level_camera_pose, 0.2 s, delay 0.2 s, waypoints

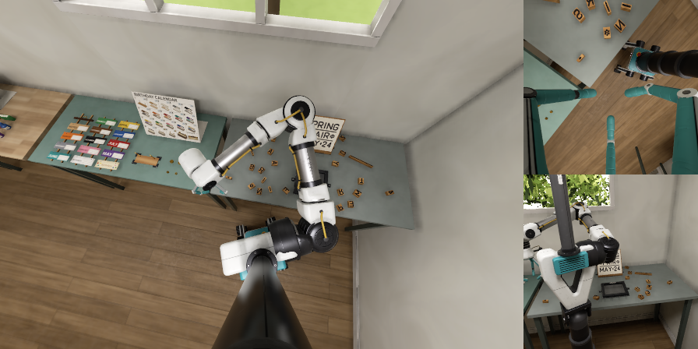R -224 815 244, 0 100 -1, -1 -1 -100, 57, tips 0 -36 182, 30 18 182, -30 17 183. Base. Camera 1115, 0 93 36, 100 0 0
R444704311500600499499499400057t500500500i500500500m500500500 B500500500

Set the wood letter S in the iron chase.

R456726331500600500540500409057t500501498i500500498m500500497
